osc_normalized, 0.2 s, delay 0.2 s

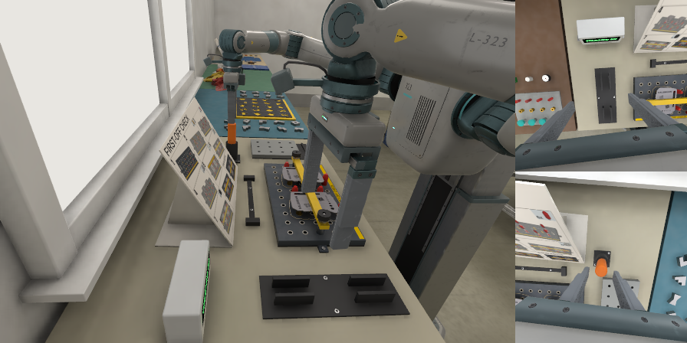R 648 -267 159, -1 0 -100, -8 -100 0, 56. L 498 384 227, 0 0 -100, 8 -100 0, 128. Base. Camera 641 722 485, -9 -87 -49, -100 7 6

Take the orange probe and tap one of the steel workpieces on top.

[0.000, 0.000, 0.000, 0.000, 0.000, 0.000, 0.12, 0.000, 0.000, 0.000, 0.000, 0.000, 0.000, -1.00, 0.000, 0.000, 0.000]
